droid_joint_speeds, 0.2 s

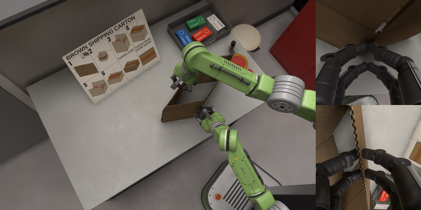R joints -18 49 38 15 37 -118 56, 686 -12 1110, 13 -2 -99, 99 3 13, 0, tips 18 -17 144, 18 -3 142, -18 -1 142, -18 -14 144. L joints -20 -27 56 77 33 -78 119, 539 -11 994, 55 -38 -74, -28 -92 27, 0, tips 18 4 146, 18 -8 147, -18 -7 146, -18 5 147. Torso joints 825. Base. Camera 489 394 2076, 20 -26 -94, -76 -65 2

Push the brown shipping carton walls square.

[-0.03, -0.07, 0.08, 0.00, 0.01, -0.03, 0.06, 1.00, 0.000, 0.000, 0.000, 0.000, 0.000, 0.000, 0.000, 0.000, 0.000, -0.003, -0.007, 0.003, -0.03, 0.06, 0.00, -0.08, -0.05, 0.03, 0.19, 1.00, -0.002, -0.013, -0.006, 0.000, 0.017, -0.009, 0.000, 0.014, -0.006, 0.000, -0.019, -0.009, 0.000, 0.000, 0.000, 0.00]
